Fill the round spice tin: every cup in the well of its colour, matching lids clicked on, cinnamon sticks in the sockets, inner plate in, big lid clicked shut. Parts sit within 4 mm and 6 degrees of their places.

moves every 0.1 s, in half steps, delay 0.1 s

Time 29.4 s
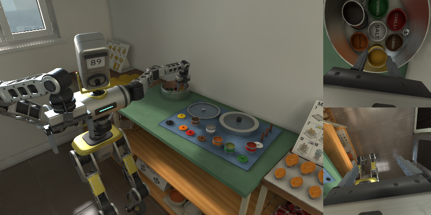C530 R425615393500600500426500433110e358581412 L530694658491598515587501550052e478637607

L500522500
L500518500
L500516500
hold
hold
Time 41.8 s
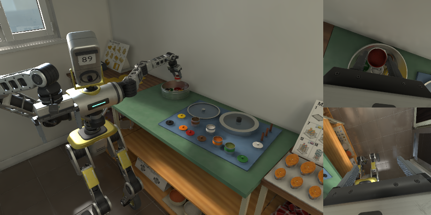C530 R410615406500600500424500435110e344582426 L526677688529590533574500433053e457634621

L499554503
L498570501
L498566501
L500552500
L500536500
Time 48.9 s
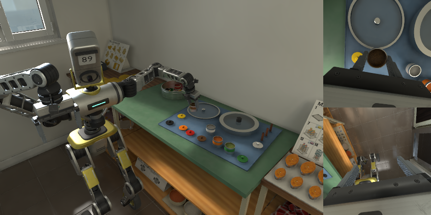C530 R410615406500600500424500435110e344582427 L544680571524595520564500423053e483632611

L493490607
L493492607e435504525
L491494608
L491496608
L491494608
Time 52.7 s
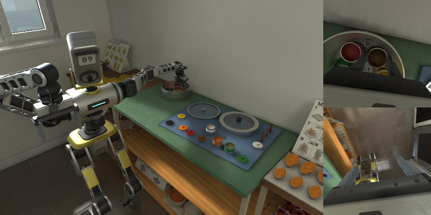C530 R410615406500600500424500435110e344582427 L537697675524595520564500423053e468642618

L500514500
L500508500
hold
hold
L500502500500500500510
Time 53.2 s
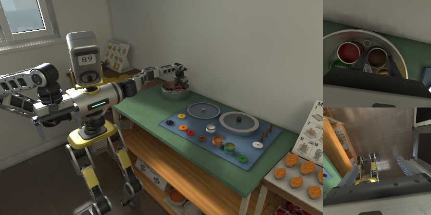C530 R410615406500600500424500435110e344582427 L537699675524595520564500423053e469643618

L500502500500500500508
L500498500
L500482500
L501462497
L502434488
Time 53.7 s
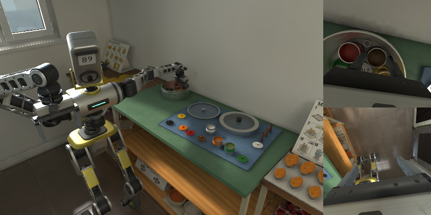C530 R410615406500600500424500435110e344582427 L537697675524595520564500423061e468643618

L503414477498496501500
L509418449498494501500e478466509
L517438421497492503500
L520466403497490503500
L522490393497488503500
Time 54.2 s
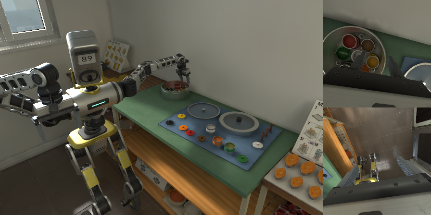C530 R410615406500600500424500435110e344581426 L540678662521596520568500427061e464634620

L523502389495488504500
L523508389495488504500e512500497
L523510389495488504500e517504495
L523508389494488502511e526504494
L523506389494488502500e533500490
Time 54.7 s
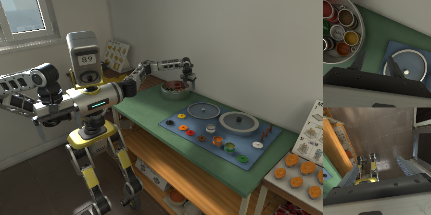C530 R410615406500600500424500435110e344582427 L545678635516597520575501434061e464632619

L523506389494488502500e540500487
L523508390495488504500e545500483
L523506390497488503500e554504479
L521506391497488503500
L523506389494488502500
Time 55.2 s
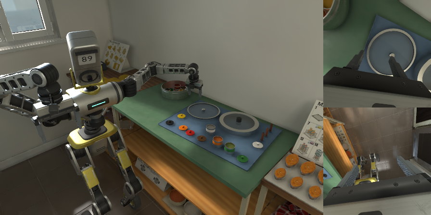C530 R410615406500600500424500435110e344581426 L552680602512598518583501444072e475632615

L521510389494488502500
L523506390496488502500e563508458
L523506390496488502500e565512453
L521506389494488502500
L523504389494488502500
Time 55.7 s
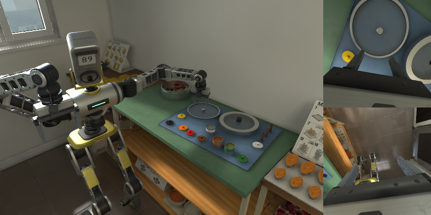C530 R410615406500600500424500435110e344582427 L558682572508599515589500454072e492634605

L523506390494488502500
L523508390496488502500
L521508391496488502500
L521510396496490502500
L521512405496490500500
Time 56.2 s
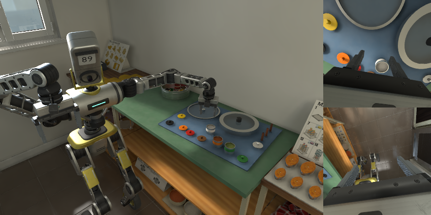C530 R410615406500600500424500435110e344582427 L564684542504599512593501464072e508636587

L515520428496492500500
L509524455
L504520479498498501500
L501512493
hold
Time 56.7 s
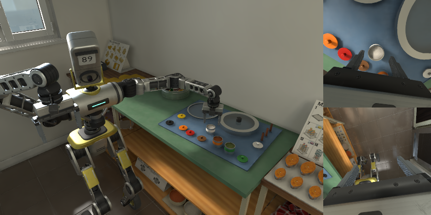C530 R410615406500600500424500435110e344582427 L566689528502599510595501469072e515638574

hold
hold
L497512499
L496526500501500497500
L496536500
L498538501500500500500
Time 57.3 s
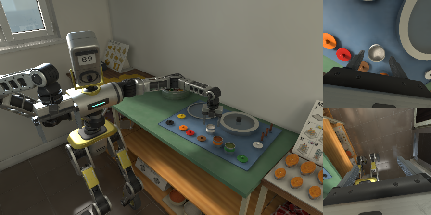C530 R410615406500600500424500435110e344582427 L566691528503599510595500469072e515639575

L500530500
L500520500
hold
L500502500
L500500500500500500472
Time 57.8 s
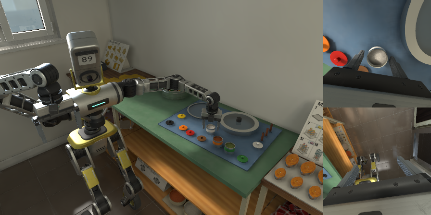C530 R410615406500600500424500435110e344582427 L566699528503599510595500469072e514640575

hold
hold
hold
L500498500
L500484500e501488502
L498466505
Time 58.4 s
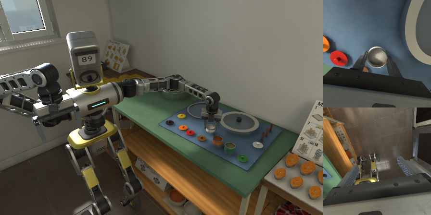C530 R410615406500600500424500435110e344582427 L566699528503599510595500469053e514640575

L491442525
L484430550
L476436573
L470454589
L468472598
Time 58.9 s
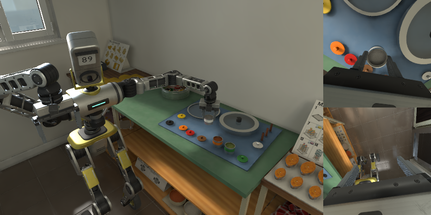C530 R410615406500600500424500435110e344582427 L562684538504599510595500469053e510636584

L467482603
L467488603
L467492603
L465496604
L466496605e431496553
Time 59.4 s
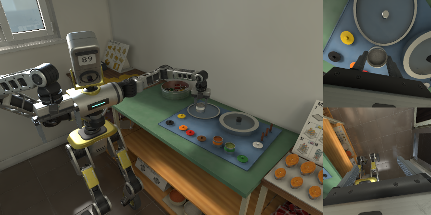C530 R410615406500600500424500435110e344582427 L554679565503599510595500469053e495634603

L465496604e432500546
L467496603e434500539
L465496604e438500533
L465494604
L467494603
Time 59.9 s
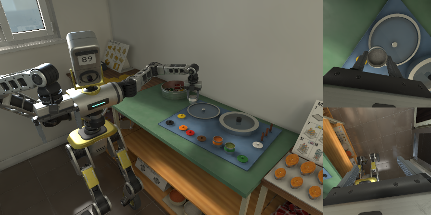C530 R410615406500600500424500435110e344581426 L545679591503599510595500469053e476633615

L468494605
L466494605e450498515
L465494604e457506512
L467496603
L467496603
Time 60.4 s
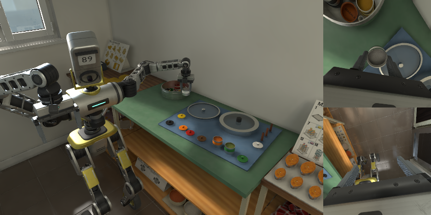C530 R410615406500600500424500435110e344582427 L536677619503599510595500469053e462633620

L465496604
L465494604
L465494604e496500502
L465496604
L468500598
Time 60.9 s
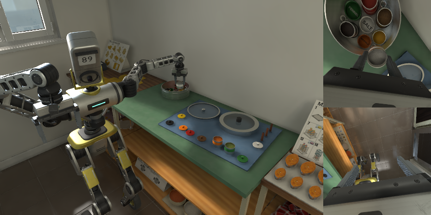C530 R410615406500600500424500435110e344582427 L526676650503599510595500469053e457631621

L473504590
L480514565
L488520540
L497516519
L500510504
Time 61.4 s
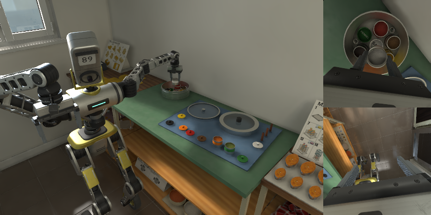C530 R410615406500600500424500435110e344582427 L519678670503599510595500469053e461631620

hold
hold
hold
L500512500
L500528500
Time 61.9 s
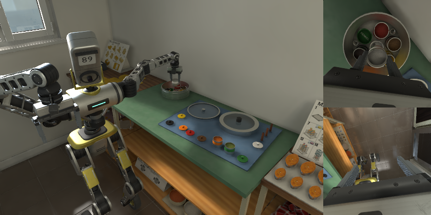C530 R410615406500600500424500435110e344582427 L519680671503599510595500469053e462632620

L503550501
L500564500
L500560500
L500546500
L500532500
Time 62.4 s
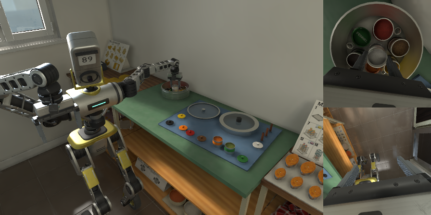C530 R410615406500600500424500435110e344582427 L519694671503599510595500469053e461638620

L500524500
L500518500e502514499
L500514500e501518497
L500508500e502508499
hold
